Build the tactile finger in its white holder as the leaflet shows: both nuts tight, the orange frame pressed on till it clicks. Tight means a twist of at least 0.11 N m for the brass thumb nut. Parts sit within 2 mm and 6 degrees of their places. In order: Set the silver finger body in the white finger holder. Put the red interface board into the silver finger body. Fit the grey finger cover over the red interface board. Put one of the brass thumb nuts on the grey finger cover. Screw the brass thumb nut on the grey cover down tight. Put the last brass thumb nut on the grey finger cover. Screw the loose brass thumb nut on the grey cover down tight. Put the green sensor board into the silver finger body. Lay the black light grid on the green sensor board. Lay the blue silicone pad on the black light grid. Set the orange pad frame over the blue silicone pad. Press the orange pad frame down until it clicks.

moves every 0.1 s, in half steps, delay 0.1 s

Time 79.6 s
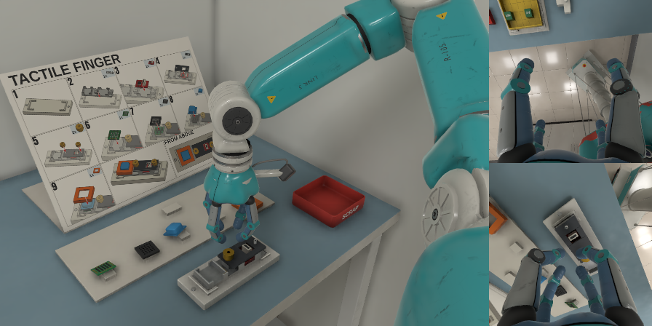C531 R495620391500600500450500413028t500480623i520500623m500521623r480500623e557529393 L447574277500600499514500599126t500573623i573500623m500427623r427500623e456534207

R502498574500396500500
R502498576500394500500
R502498578500394500500
R504500578500394500500
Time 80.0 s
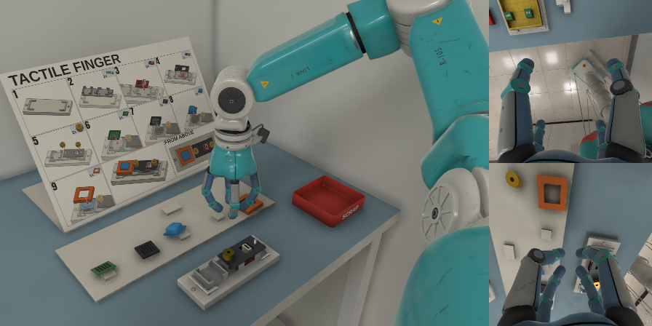C531 R495619408500600499525499403028t500480623i520500623m500521623r480500623e557531394 L447574277500600499514500599126t500573623i573500623m500427623r427500623e456534207

R502500578502392502500
R502498576502392502500
R502498576500392500500
R502498576500394500500
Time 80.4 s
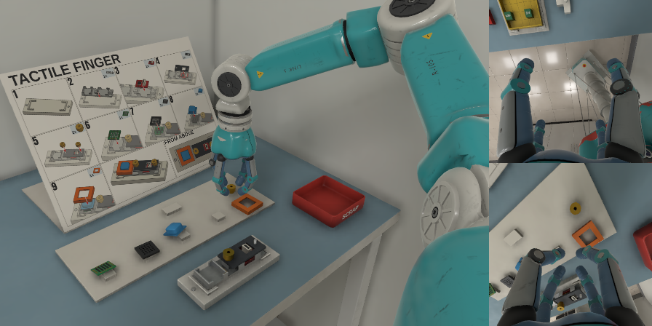C531 R495620425500600500587500450028t500480623i520500623m500521623r480500623e556538396 L447574277500600499514500599126t500573623i573500623m500427623r427500623e456534207

R503504572500398500500
R501510564502408500500
R502524542502440500500
R503534516500476500500
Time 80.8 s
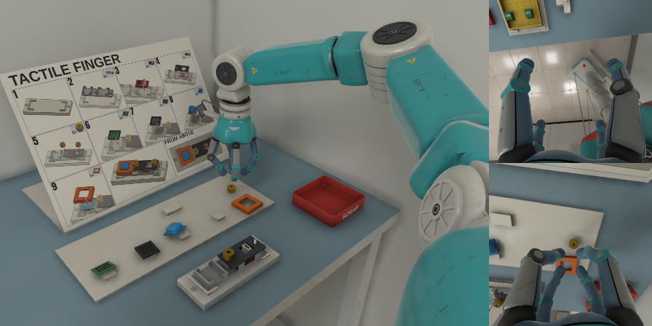C531 R495623440500600500598500520028t500480623i520500623m500521623r480500623e551552399 L447574277500600499514500599126t500573623i573500623m500427623r427500623e456534207

R502524504500492500500
hold
hold
hold
hold
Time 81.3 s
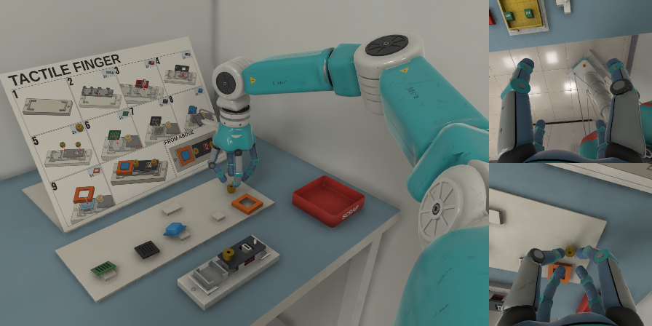C531 R495626441500600500597500524028t500480623i520500623m500521623r480500623e551554400 L447574277500600499514501599126t500573623i573500623m500427623r427500623e456534207

R500512500
R498524500502500502500
R498528500
R498526498
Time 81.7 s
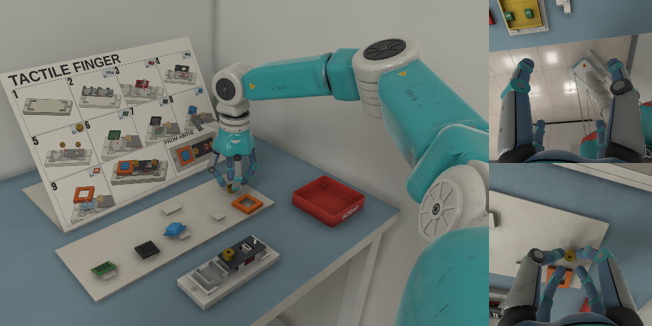C531 R494630441500600501597500524028t500480623i520500623m500521623r480500623e550556400 L447574277500600499514501599126t500573623i573500623m500427623r427500623e456534207

R500516498
hold
hold
Rt500505500i495500500m500495500r505500500
Rm500494500r506500500
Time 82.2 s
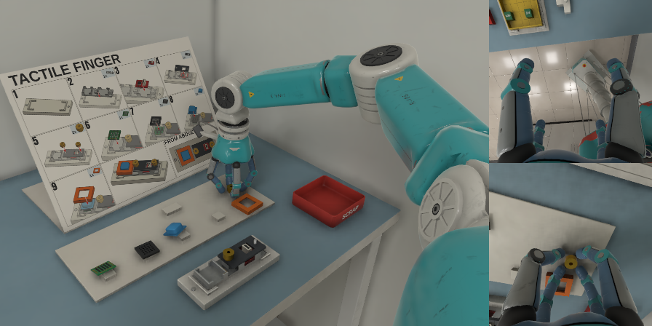C531 R494633441500600501597500524028t500480623i520500623m500521623r480500623e550558400 L447574277500600499514501599126t500573623i573500623m500427623r427500623e456534207

Rt500506500i494500500
Rt500506500i494500500m500494500r506500500
Rt500506500i494500500m500494500r506500500
Rt500501499i498500499m500494499r506500499
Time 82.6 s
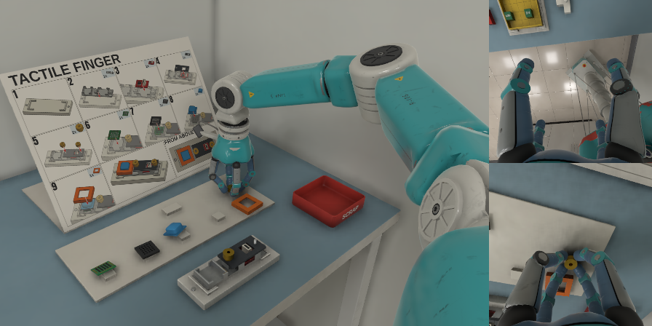C531 R494633441500600501597500524016t500486624i515500624m500515624r486500624e550558400 L447574277500600499514501599126t500573623i573500623m500427623r427500623e456534207

Rt500504498i494500497m500494497r506500497
Rt500508495i488500493m500488493r512500493
Rt500513493i482500490m500483490r517500490
Ri482500490m500483490r517500490
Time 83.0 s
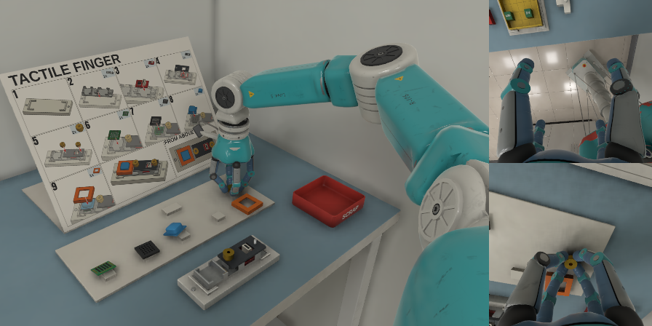C531 R494633441500600501597500524013t500487623i514500623m500513624r487500624e550558400 L447574277500600499514501599126t500573623i573500623m500427623r427500623e456534207

hold
hold
R502476500
R502454498500496500500
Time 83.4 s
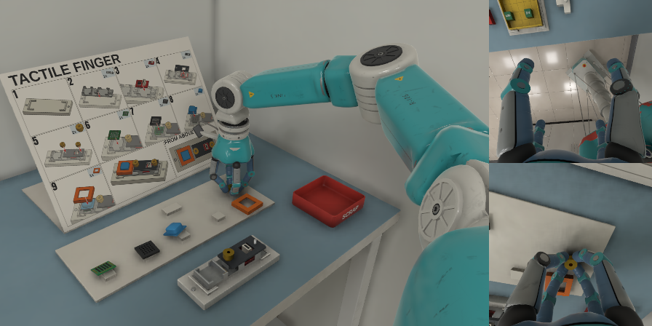C531 R494632441500600500597500524012t500487623i513500623m500513623r488500623e550557400 L447574277500600499514501599126t500573623i573500623m500427623r427500623e456534207

R505444482500470500500
R510448463500440500500
R516466449500416500500
R515484439500402500500
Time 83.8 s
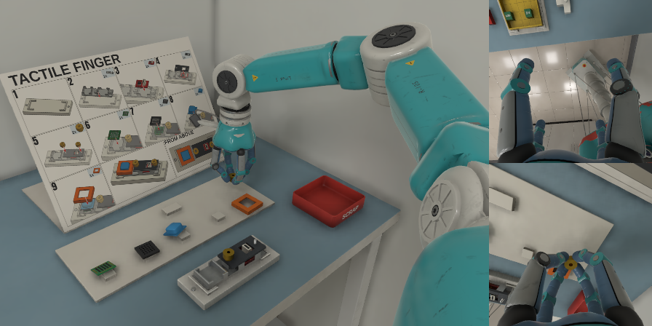C531 R496622436500600501586500552012t500487623i513500623m500513623r488500623e555545398 L447574277500600499514501599126t500573623i573500623m500427623r427500623e456534207

R515496437500396500500
R517498437500396500500
R517498437500396500500
R517496437500396500500
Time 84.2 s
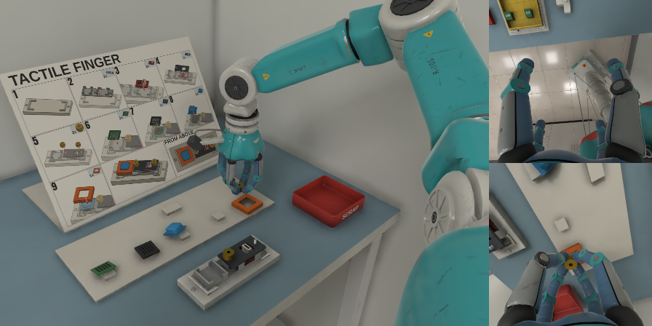C531 R499622422500600501525499597012t500487623i513500623m500513623r488500623e557532394 L447574277500600499514501599126t500573623i573500623m500427623r427500623e456534207

R517496437500396500500e507462484
R517496437500394500500
R515498437500394500500
R517498437500396498500
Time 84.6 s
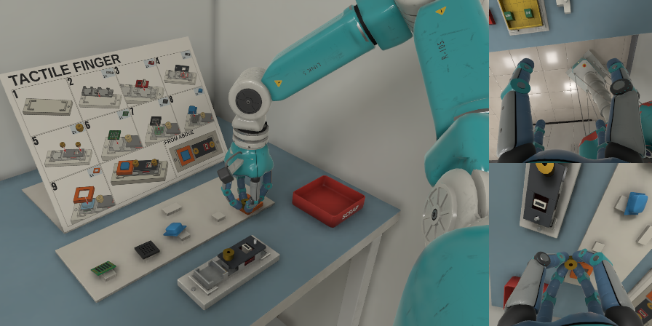C531 R502621410499600501458499591012t500487623i513500623m500513623r488500623e558525391 L447574277500600499514501599126t500573623i573500623m500427623r427500623e456534207

R515498439500402498500
R513498443500410500500
R512502457500432500500
R509506474500456500500
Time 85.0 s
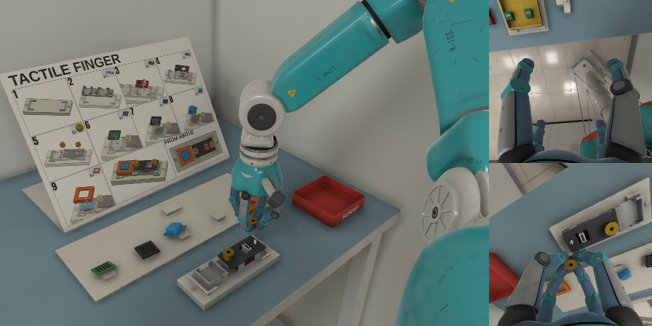C531 R506622395499600501406499533012t500487623i513500623m500513623r488500623e559520388 L447574277500600499514501599126t500573623i573500623m500427623r427500623e456534207

R503504488500478500500
R502500496
hold
R502496500500500500500
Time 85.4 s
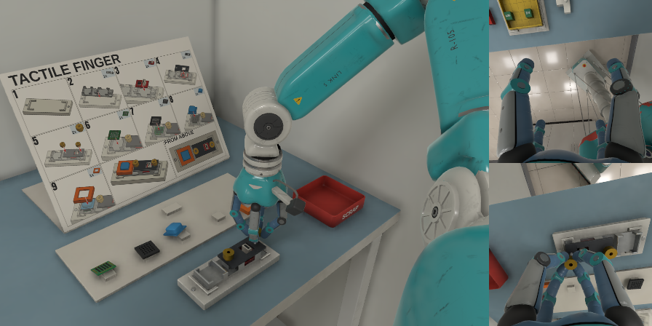C531 R507623393499600501402499519012t500487623i513500623m500513623r488500623e559520388 L447574277500600499514501599126t500573623i573500623m500427623r427500623e456534207

hold
Ri483499491m501484491r516499491
R500500500i483499491m501484491r516499491
R500504500498498500500i483499491m501484491r516499491
R500510500498494498500i483499491m501484491r516499491
R500510500i483499491m501484491r516499491
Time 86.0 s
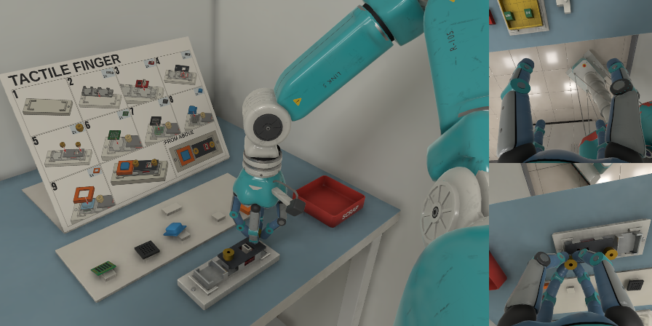C531 R506624393500600500402500518012t500487623i513500623m500513623r488500623e559521389 L447574277500600499514501599126t500573623i573500623m500427623r427500623e456534207

R500508500i483499491m501484491r516499491
R500504500i483499491m501484491r516499491
R500500500500508500500i483499491m501484491r516499491
R500500500500546500500i483499491m501484491r516499490
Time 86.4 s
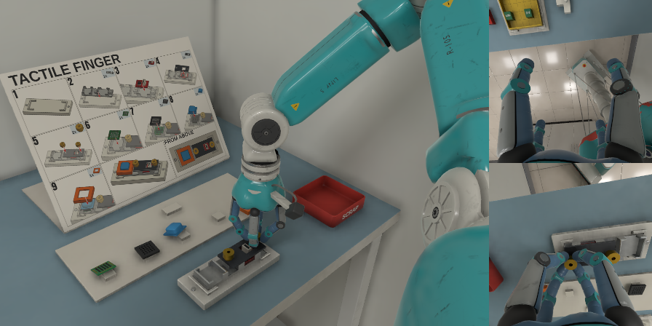C531 R506625393500600500402500518012t500487623i513500623m500513623r488500623e559523390 L448574277500600499514500599126t500573623i573500623m500427623r427500623e456534207

R500500500500588500500i483498491m501484491r516498490
R502500500500608500500i483498491m501484491r516498491
R502500500500614500500i484498491m501484491r516498491
R500500500500614500500i483498491m501484491r516498491
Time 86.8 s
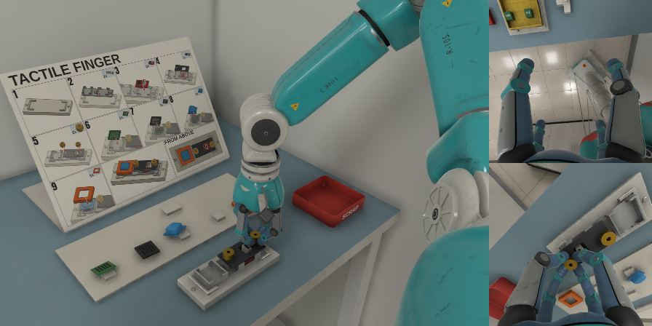C531 R506625393500600500439500579012t500487623i513500623m500513623r488500623e558522390 L447574277500600499514500599126t500573623i573500623m500427623r427500623e456534207

R500500500500612500500i484498491m501484491r516498491
R502498500500614500500i484498491m501484491r516498491
R502500500500614500500i484498491m501484491r516498491
R502500500500612500500i484498491m501484491r516498491
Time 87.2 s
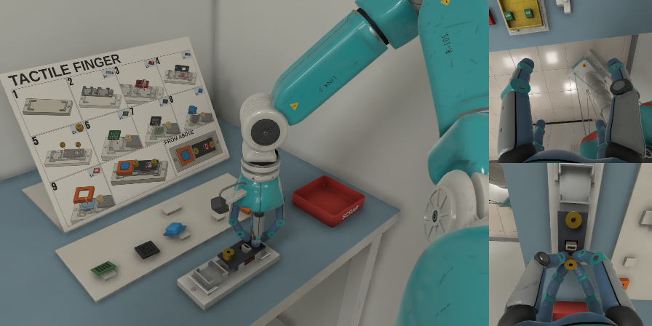C531 R506626393501600500518500598012t500487623i513500623m500513623r488500623e557522389 L447574277500600499514501599126t500573623i573500623m500427623r427500623e456534207

R502498500500612500500i484498491m501484491r516498491
R502498500500612500500i484498491m501484491r516498491
R502500500500612500500i484498491m501484491r516498491
R502498500500612500500i484498491m501484491r516498491e488490493
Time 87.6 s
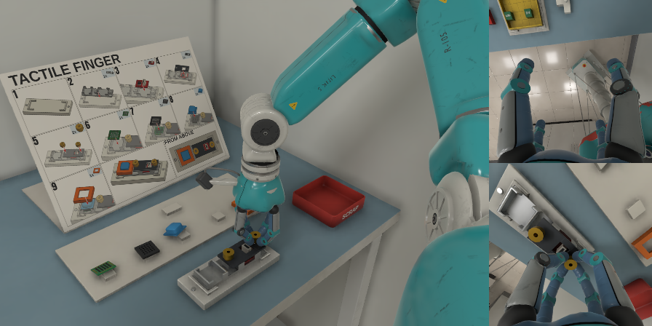C531 R506626393500600500585500553012t500487623i513500623m500513623r488500623e556520389 L447574277500600499514501599126t500573623i573500623m500427623r427500623e456534207

R502498500500614500500i484498491m501484491r516498491
R502498500500612500500i484498491m501484491r516498491
R500498500500612500500i484498491m502484491r516498491
R502498500500612500500i484498491m502484491r516498491
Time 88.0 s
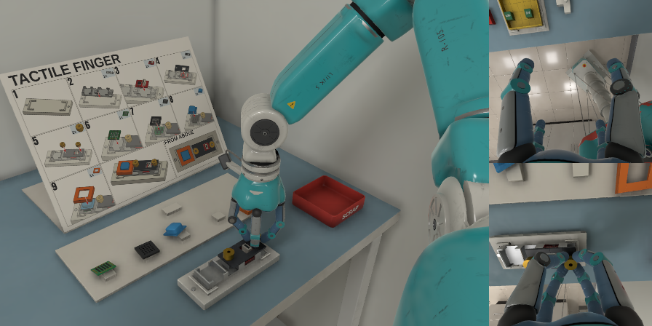C531 R506626393500600500596500472012t500487623i513500623m500513623r488500623e553518387 L447574277500600499514501599126t500573623i573500623m500427623r427500623e456534207

R502498500500612500500i484498491m502484491r516498491
R502498500500614500500i484498491m502484491r516498491e475482487
R500498500500612500500i484498491m502484491r516498491
R500498500500612500500i484498491m502484491r516498491
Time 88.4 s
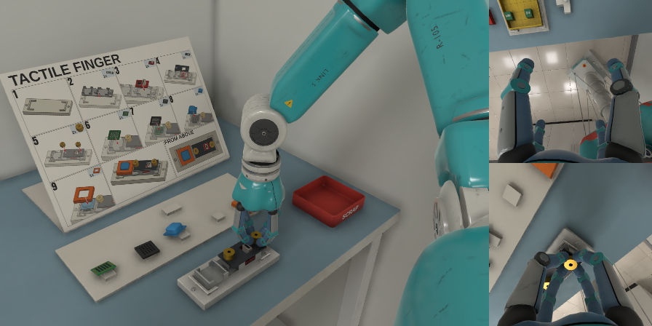C531 R506626393500600500543500410012t500487623i513500623m500513623r488500623e549514384 L447574277500600499514501599126t500573623i573500623m500427623r427500623e456534207

R502498500500612500500i484498491m502484491r516498491
R502498500500612500500i483498491m502484491r516498491
R500498500500612500500i483498491m502484491r516498491e477490487
R500498500500612500500i483498491m502484491r516498491e492498496
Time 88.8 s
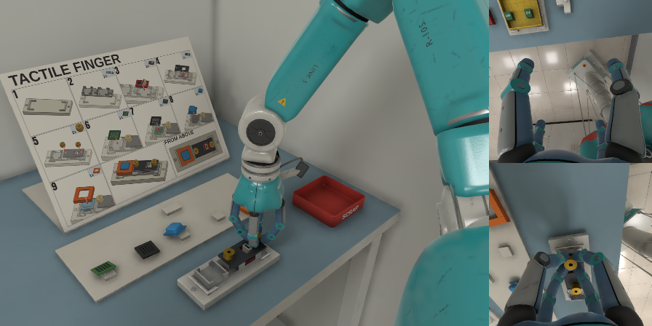C531 R506626393501600500462500408012t500487623i513500623m500513623r488500623e542511381 L447574277500600499514501599126t500573623i573500623m500427623r427500623e456534207

R502498500498612500500i484498491m502484491r516498491e496498498
R502498500498612500500i483498491m502484491r515498492
R502498500500604500500i483498491m502484491r515498492
R502498500500564500500i483498491m502484491r515498492
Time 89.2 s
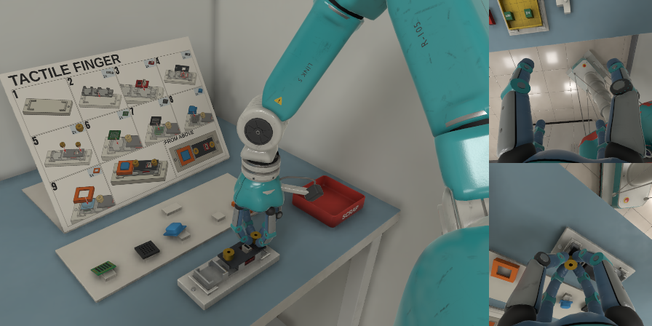C531 R506626393500600500406500465012t500487623i513500623m500513623r488500623e538509378 L447574277500600499514501599126t500573623i573500623m500427623r427500623e456534207

R500498500500522500500i483498491m502484491r516498492
Ri483498491m502484491r516497491
Ri483497491m502484491r516497491
Rt500509495i487498493m501488493r512498493
R502498500t500503498i495499498m500496498r504499498
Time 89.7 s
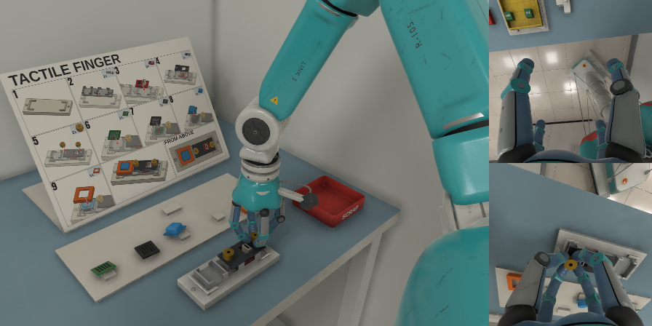C531 R506626393500600500403500474013t500487623i513500623m500513623r487500623e537509377 L447574277500600499514501599126t500573623i573500623m500427623r427500623e456534207

Rt500499500i501500500m500501500r499500500
Rt500498500i502500500m500502500r498500500
Rt500497500i503500500m500503500r497500500
Rt500496500i504500500m500504500r496500500
Rt500495500i505500500m500505500r494500500
Rr496500500
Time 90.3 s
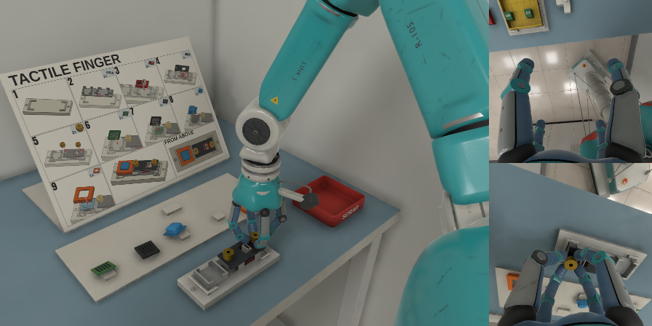C531 R506626393500600500403500474021t500483623i517500623m500517623r483500623e537509377 L447574277500600499514501599126t500573623i573500623m500427623r427500623e456534207

Rr497500500
hold
R502498500500494500500
R502498500500458500500e521508513
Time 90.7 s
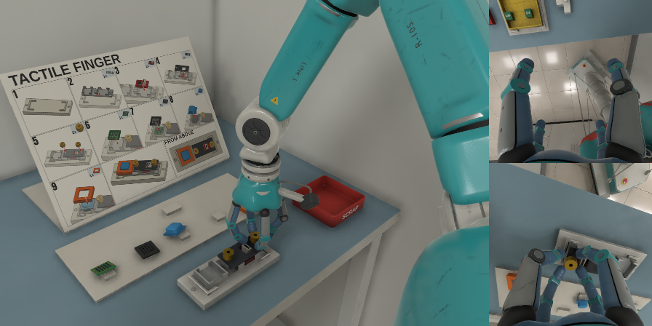C531 R506626393500600500404500474027t500480623i520500623m500520623r480500623e537509377 L447574277500600499514501599126t500573623i573500623m500427623r427500623e456534207

R500498500500418500500
R502498500500400502500
R502496500500396502500
R502498500502396500500
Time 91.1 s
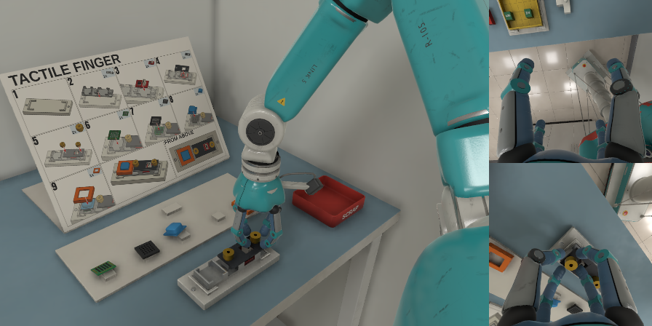C531 R506626393500600499435499424027t500480623i520500623m500520623r480500623e543511381 L447574277500600499514501599126t500573623i573500623m500427623r427500623e456534207

R500498500502396500500
R502498500500396500500
R502498500500396500500
R502498500500396500500
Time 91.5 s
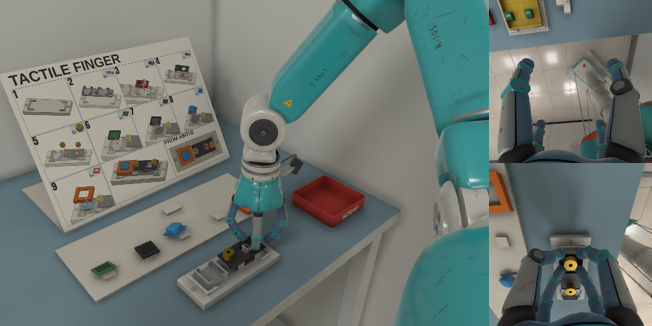C531 R506626393500600500517500401027t500480623i520500623m500520623r480500623e551516386 L447574277500600499514501599126t500573623i573500623m500427623r427500623e456534207

R500498500500396500500
R500498500502396500500
R502498500502396502500
R502496500500396500500
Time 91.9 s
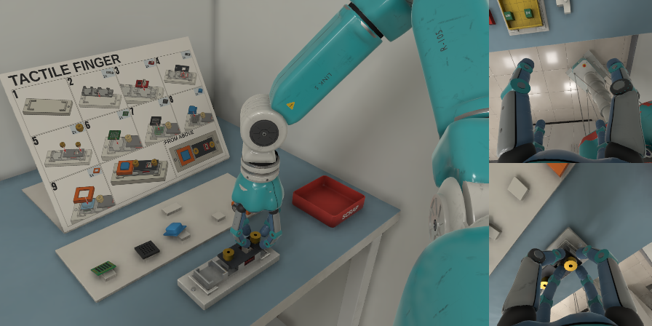C531 R506626393500600500581500442027t500480623i520500623m500520623r480500623e554519387 L447574277500600499514501599126t500573623i573500623m500427623r427500623e456534207

R502496498500396500500
R500498500500396500500
R502498500500396500500
R502498500500396500500
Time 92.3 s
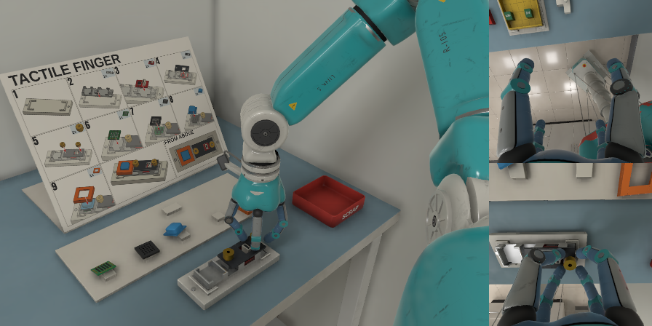C531 R506626393500600500599500516027t500480623i520500623m500520623r480500623e556521388 L447574277500600499514501599126t500573623i573500623m500427623r427500623e456534207

R502498498500396500500
R500498498500398500500
R500498500500396500500
R502498500500396500500
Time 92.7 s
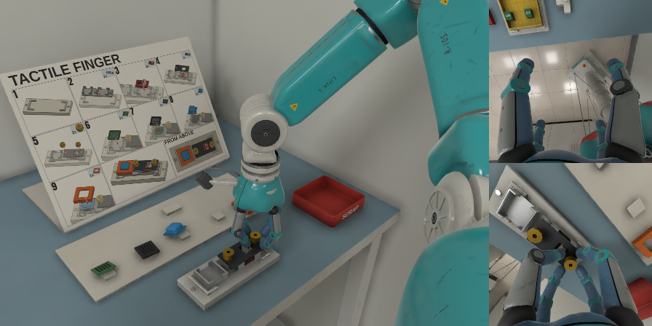C531 R506626393500600500567500574027t500480623i520500623m500520623r480500623e557522389 L447574277500600499514501599126t500573623i573500623m500427623r427500623e456534207

R502496500500394500500
R502498500500394500500
R500498500500396500500
R500498500500396500500
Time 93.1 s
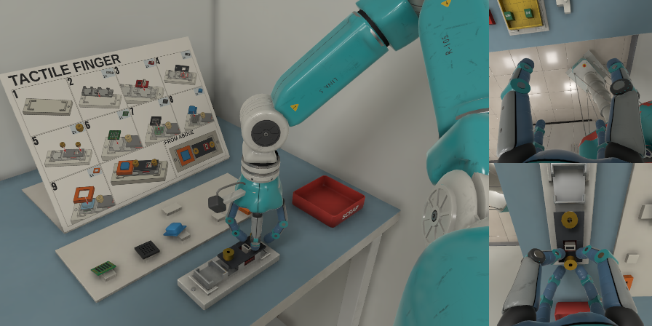C531 R506626393500600500485500599027t500480623i520500623m500520623r480500623e558523390 L447574277500600499514501599126t500573623i573500623m500427623r427500623e456534207

R502498500500396500500
R502498500500396500500
R500496500500402500500
R502498500500440500500
